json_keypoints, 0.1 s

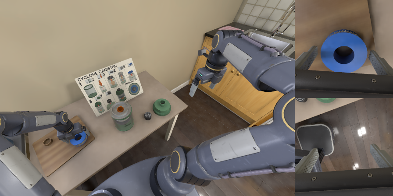R 293 -422 354, 0 0 -100, 0 -100 0, 110. L 474 250 36, 0 0 -100, 0 -100 0, 110. Base. Camera 43 -31 748, 59 -26 -76, -40 -92 0
{"right": {"points": [293.1, -422.4, 474.1, 292.9, -357.4, 354.1, 292.9, -487.4, 354.0]}, "left": {"points": [473.6, 250.2, 156.2, 473.6, 184.8, 36.4, 473.5, 314.7, 35.9]}, "base": [0.0, 0.0, 0.000]}

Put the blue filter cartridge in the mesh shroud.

{"right": {"points": [293.2, -422.3, 474.1, 293.1, -357.2, 354.1, 293.1, -487.2, 354.0]}, "left": {"points": [473.2, 249.7, 156.3, 473.2, 195.4, 36.4, 473.3, 303.2, 36.1]}}
